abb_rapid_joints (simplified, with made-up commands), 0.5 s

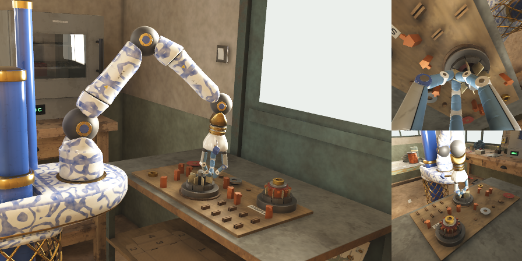R joints 13 31 -17 104 15 51 -149, 464 -179 94, -4 8 -100, -36 93 9, 3, tips 0 -15 146, 5 3 145, -7 2 145. Torso joints 531. Base. Camera -486 -1284 583, 60 76 -23, 79 -61 5
MoveAbsJ [12.7,31.4,-17.0,103.7,15.5,51.2,-148.8], v10, fine, tool0;
g_MoveTo 2.7;
Set_thumb [0.0,-14.8,145.6];
Set_index [5.3,2.6,145.0];
Set_middle [-6.9,2.4,144.7];
Set_torso [531.4];
Set_base [0.0,0.0,0.0];

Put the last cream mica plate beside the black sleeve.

MoveAbsJ [12.6,31.7,-16.8,104.0,15.6,50.6,-148.7], v10, fine, tool0;
g_MoveTo 9.2;
Set_thumb [0.0,-14.0,145.1];
Set_index [-12.9,0.4,134.3];
Set_middle [11.4,1.0,134.2];
Set_base [0.2,0.0,0.0];
